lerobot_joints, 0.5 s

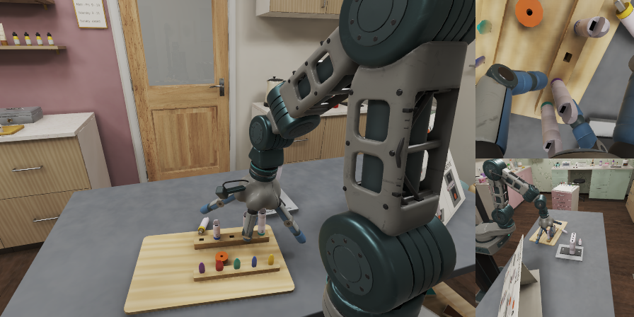R joints -21 13 1 136 -7 35 43, 502 133 910, 12 11 -99, 86 -51 4, 31, tips 0 -25 157, 123 0 139, 0 25 157, -124 0 138. Torso joints 579. Base. Camera 35 297 1322, 88 -25 -41, -27 -96 0
{"j1.pos": -21.1, "j2.pos": 13.4, "j3.pos": 0.7, "j4.pos": 136.2, "j5.pos": -6.8, "j6.pos": 35.3, "j7.pos": 42.7, "grip.pos": 19, "thumb_x.pos": 0.0, "thumb_y.pos": -25.1, "thumb_z.pos": 157.4, "index_x.pos": 123.4, "index_y.pos": 0.0, "index_z.pos": 138.8, "middle_x.pos": 0.0, "middle_y.pos": 24.7, "middle_z.pos": 157.5, "ring_x.pos": -124.1, "ring_y.pos": 0.0, "ring_z.pos": 138.1, "t1.pos": 579.3, "forward.pos": 0.0, "left.pos": 0.0, "turn_left.pos": 0.0}

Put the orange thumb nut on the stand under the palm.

{"j1.pos": -22.8, "j2.pos": 12.7, "j3.pos": -5.0, "j4.pos": 133.2, "j5.pos": -3.8, "j6.pos": 43.7, "j7.pos": 43.4, "grip.pos": 19, "thumb_x.pos": 0.0, "thumb_y.pos": -25.2, "thumb_z.pos": 157.4, "index_x.pos": 124.0, "index_y.pos": 0.0, "index_z.pos": 138.0, "middle_x.pos": 0.0, "middle_y.pos": 25.0, "middle_z.pos": 157.6, "ring_x.pos": -124.2, "ring_y.pos": 0.0, "ring_z.pos": 138.2, "t1.pos": 579.3, "forward.pos": 0.0, "left.pos": 0.0, "turn_left.pos": 0.0}
